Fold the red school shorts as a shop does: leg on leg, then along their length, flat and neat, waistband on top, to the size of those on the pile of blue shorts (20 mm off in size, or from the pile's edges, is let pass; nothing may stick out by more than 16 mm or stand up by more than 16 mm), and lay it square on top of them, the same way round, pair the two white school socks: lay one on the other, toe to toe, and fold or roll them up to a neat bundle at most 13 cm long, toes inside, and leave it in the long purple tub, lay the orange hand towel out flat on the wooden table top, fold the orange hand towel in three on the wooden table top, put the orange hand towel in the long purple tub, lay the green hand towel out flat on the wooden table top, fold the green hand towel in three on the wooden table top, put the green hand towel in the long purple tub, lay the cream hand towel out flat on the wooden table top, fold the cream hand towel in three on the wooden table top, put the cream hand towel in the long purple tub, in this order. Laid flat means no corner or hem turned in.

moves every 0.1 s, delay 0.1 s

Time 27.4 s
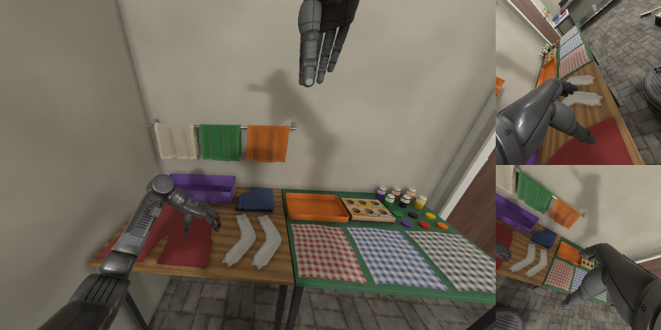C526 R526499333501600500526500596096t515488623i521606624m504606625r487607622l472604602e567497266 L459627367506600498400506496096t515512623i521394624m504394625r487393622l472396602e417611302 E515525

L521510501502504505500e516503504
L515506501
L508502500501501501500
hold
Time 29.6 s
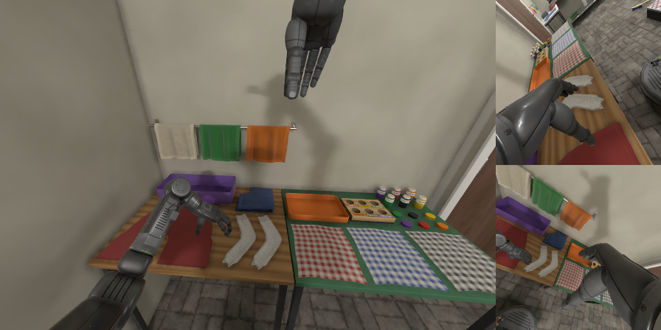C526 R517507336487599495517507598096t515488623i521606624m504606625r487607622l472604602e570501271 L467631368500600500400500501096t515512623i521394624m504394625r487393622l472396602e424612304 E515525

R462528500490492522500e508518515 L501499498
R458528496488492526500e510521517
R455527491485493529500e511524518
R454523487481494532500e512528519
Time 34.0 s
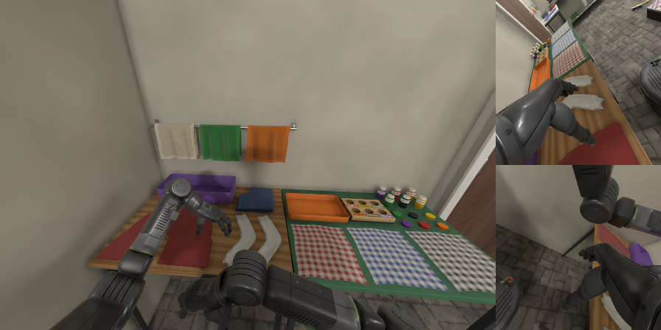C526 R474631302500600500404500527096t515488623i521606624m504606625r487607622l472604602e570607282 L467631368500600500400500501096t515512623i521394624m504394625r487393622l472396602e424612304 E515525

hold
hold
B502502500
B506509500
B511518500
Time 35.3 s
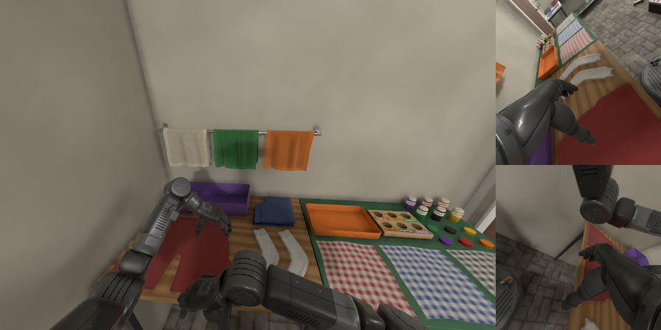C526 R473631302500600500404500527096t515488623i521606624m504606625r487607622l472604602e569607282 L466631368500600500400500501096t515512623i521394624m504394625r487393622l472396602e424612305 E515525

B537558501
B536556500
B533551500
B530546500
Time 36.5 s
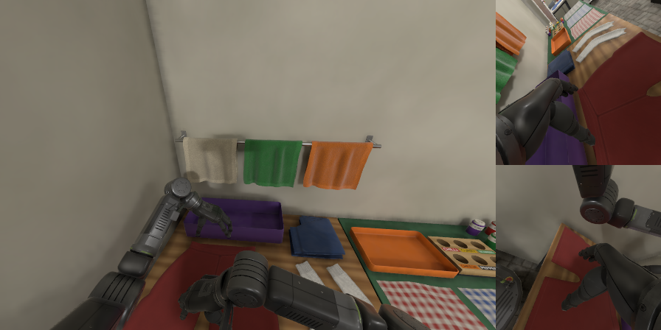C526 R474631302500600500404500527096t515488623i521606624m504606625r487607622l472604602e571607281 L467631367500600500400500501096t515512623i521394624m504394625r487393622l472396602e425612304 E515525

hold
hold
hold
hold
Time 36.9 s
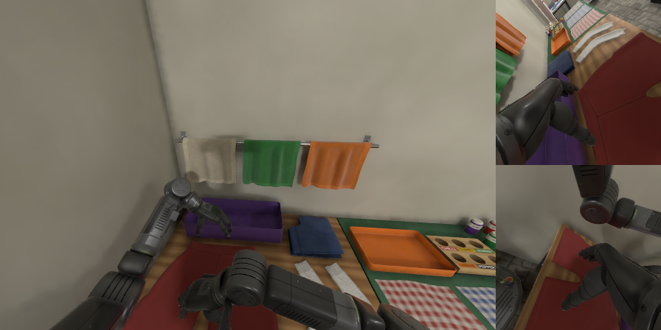C526 R474631302500600500404500527096t515488623i521606624m504606625r487607622l472604602e570607282 L467631368501600500400501501096t515512623i521394624m504394625r487393622l472396602e424612304 E515525

hold
hold
hold
E498506
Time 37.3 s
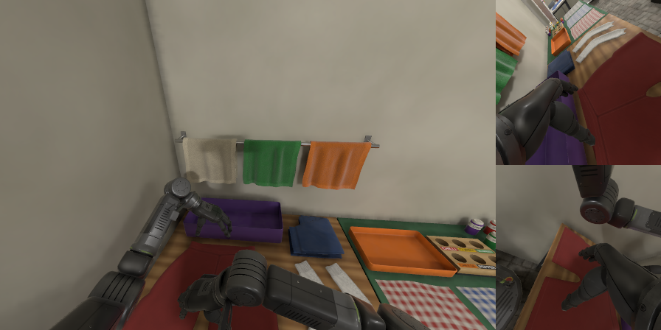C526 R474631302500600500404500527096t515488623i521606624m504606625r487607622l472604602e570607282 L467631368500600500400500501096t515512623i521394624m504394625r487393622l472396602e424612304 E515525

E490527
E479557
E469583
E466593
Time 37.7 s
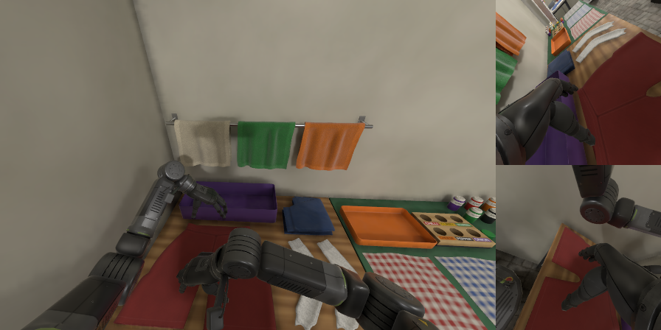C534 R470628302500600500402500522096t515488623i521606624m504606625r487607622l472604602e567604286 L460628367500600500400500496096t515512623i521394624m504394625r487393622l472396602e421609301 E512533

E470580
hold
hold
hold
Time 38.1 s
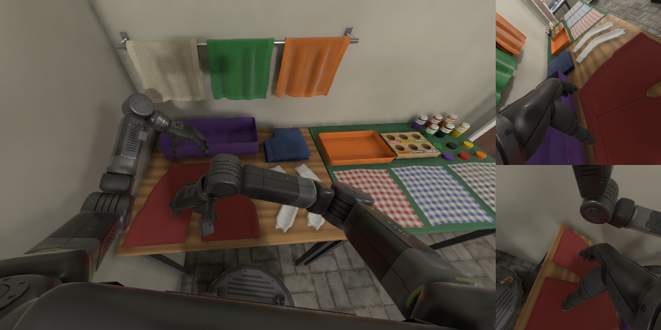C552 R462622301500600500401500510096t515488623i521606624m504606625r487607622l472604602e560598297 L444622365500600500401500484096t515512623i521394624m504394625r487393622l472396602e413603295 E505551

hold
hold
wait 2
R499503498500499500500t500504501i500497501m500496500r500496500l500497502 L501503500t500497501i500503501m500504500r500504500l500503502
R498507498i500495501m500495500r500495500 L502507501500501500500t500491501i500509501m500509500r500510500l500507504
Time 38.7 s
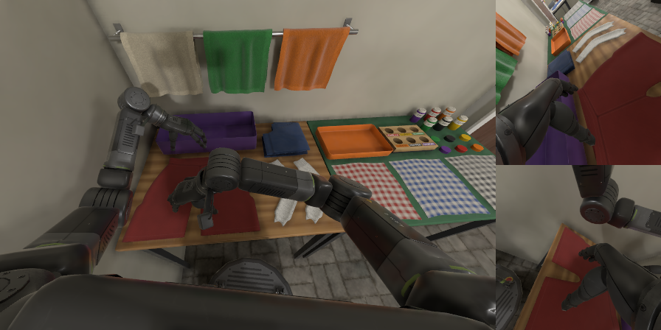C553 R461622301500600500400500509096t515489623i521605624m504606625r487606622l472604603e559597298 L443622365500600500401500483096t515512623i521395624m504395625r487394622l472396603e412603294 E505552

R497512497500498500500m500495500r500495500l500497502 L502511502t500488501i500511501m500512500r500512500l500509504
R496514496500497500500t500506500i500494500m500495500r500495500l500496502 L502513503500502500500t500488500i500512500m500512500r500512500l501509504
R495516496500497500500t500504500i500497500m500499500r500496500 L503515504t500489500i500511500m500512500r500512500l501508503
R494517496500497500500t500511502i500495501m500498500r500497500 L504517504501502500500t500496500i500502500m500501500r500506500
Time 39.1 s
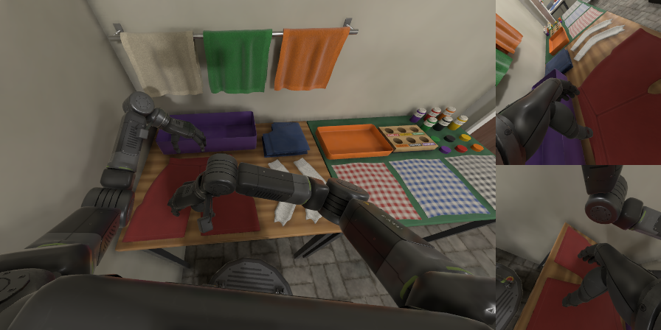C553 R459628300500600500400500506088t515496624i521597625m504599625r488599622l472599605e558600296 L444628366501600499401500486072t515497624i521410626m504410625r488410622l473407608e414603295 E505552

R494519495500497500500t500501500i500499500m500498500l500501500 L504519504501502500500t500484500i500508500m500505500r500506500l500506501
R493520495500496501500m500497500l500499500 L503520504500502500500t500496500i500503500m500504500r500503500
R493520496501496501500 L503519505500502501500t500491500i500505500m500504500
R494520496501496500500 L503519505500502501500t501479497i500512499m500508499
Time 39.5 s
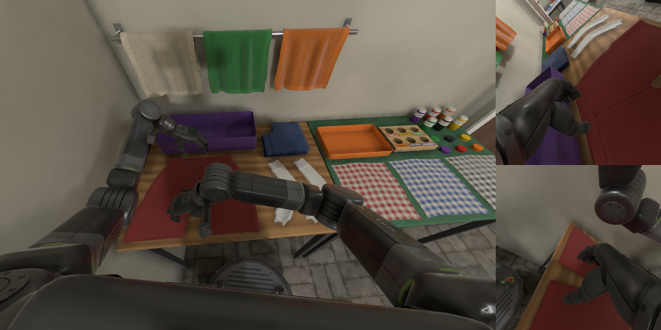C553 R456636298500600500400500500084t515497624i521596625m504597625r488598622l472595607e556603294 L445636369500600500401500489058t515488625i521415626m504414625r488415622l473413609e416604295 E505552

R494519496500497500500 L503519505500502500500t500503500i500501500m500501500
R494518496500497500500e496500500 L503518504501502500500i500497500
R494517496500497501500e497494505 L503516504501502500500
R495515497500497500500e497495504 L503514503
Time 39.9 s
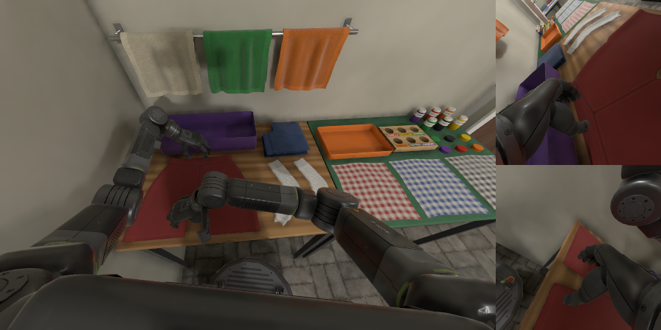C553 R453644297500600500400500496085t515497624i521596625m504597625r488598622l473594607e555603294 L446644371500600500400500492058t515489625i521416626m504416625r488415622l473413609e418603297 E505552

R497512497500498500500 L502512503500501500500
R497509497 L502509502
R499505498500499500500 L501504501500501501500
L501501499
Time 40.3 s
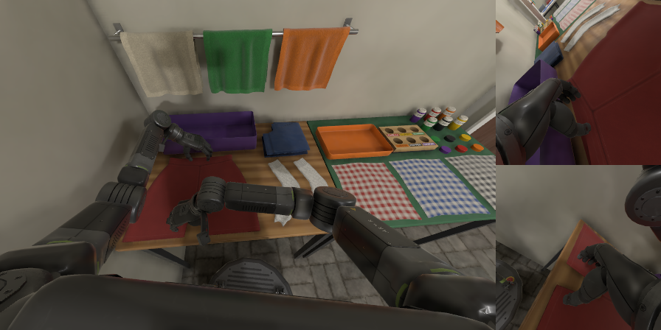C553 R452649296500600500400500493085t515497624i521596625m504597625r488598622l473594607e553603293 L446649372500600500400500493060t515490625i521416626m504416625r488415622l473413609e420603298 E505552

R501499499
hold
hold
R501501499 L501500499
R501503499 L501502499
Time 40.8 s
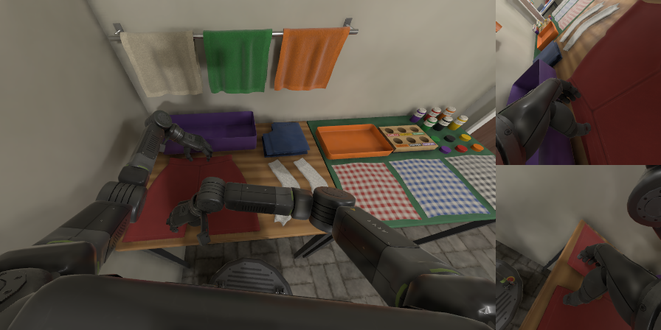C553 R452649296500600500400500493085t515497624i521596625m504597625r488598622l473594607e553603293 L446649372500600500400500493060t515490625i521416626m504416625r488415622l473413609e420603298 E505552

R501505499 L500505499
R500506499 L500506499
R500507499 L500507499
R500508499 L501507499
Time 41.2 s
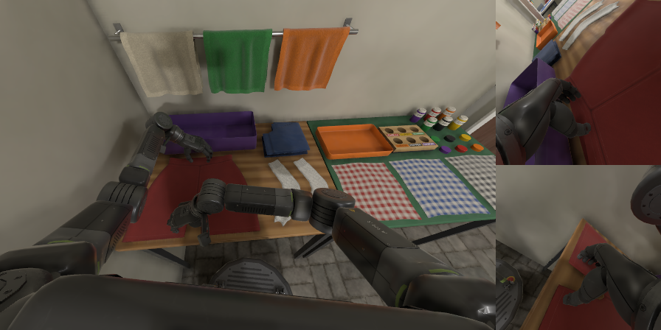C553 R452652296500600500400500493085t515497624i521596625m504597625r488598622l473594607e553604292 L446651372500600499400500493060t515490625i521416626m504416625r488415622l473413609e420603298 E505552

R501508500 L501507499
R501507500 L501507499
R501505499 L500506499
R500504498 L501504499
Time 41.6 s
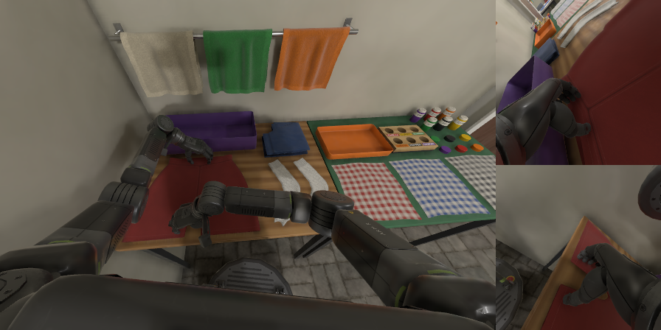C553 R452655297500600500400500493085t515497624i521596625m504597625r488598622l473594607e553605291 L446655372500600499400500493060t515490625i521416626m504415625r488415622l473413609e421603298 E505552

R500502499
hold
R501500499 L500501499500500500500
hold
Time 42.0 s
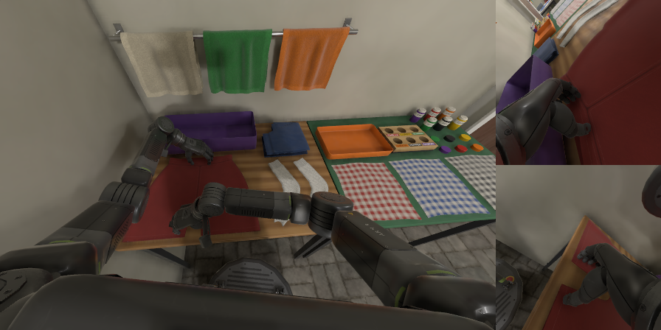C553 R451656297500600500400500493085t515497624i521596625m504596625r488598622l473594607e552606291 L446656372500600500400500493060t515491625i521416626m504416625r488415622l473413609e421603298 E505552

hold
R501502499m500501500 L501502499
R501503499500500500500t499500500 L501503499
hold
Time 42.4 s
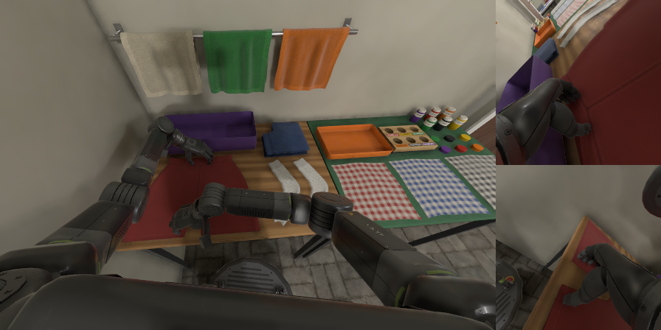C553 R451656297500600500400500493085t515496624i521596625m504596625r488598622l473594607e552606291 L446656372500600500400500493060t515491625i521416626m504416625r488415622l473413609e421603299 E505552

Ri500501500 L500504499
Rt500501501m501501501
hold
Lt499500500
R501502500t500506500i500495500m500494500r500494500l500493502 L500502499t500494500i500505500m500505501r500506500l500507500
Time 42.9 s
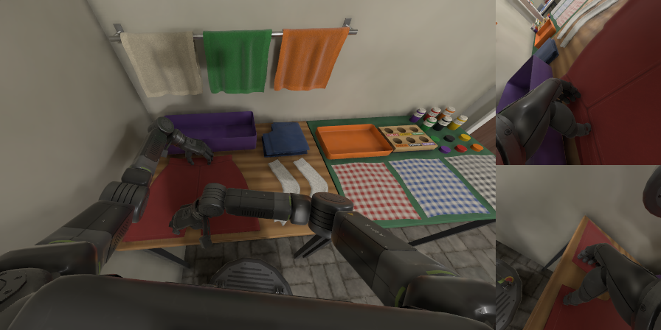C553 R451656297499600500400499493085t515496625i521597625m504596625r488598622l473594607e552606291 L446656373500600500400500493060t515491624i521416625m504416625r488415622l473413609e421603299 E505552

R501501500t500510500i500489500m500488500r500489500l500488502 L500501499t500489500i500511500m500511501r500511500l500513500
R502500500i500488500r500488500l500487501 L500500499t500488500i500512500m500512500r500512500l500513500
Rt501510500i500488500m500488500r500488500 Lt500489500i500512500m500512500r500512500l500507500
Rt501510500i500488500m500488500r500488500l499493499 Lt500490500i500506500m500506500r500505500l500506500
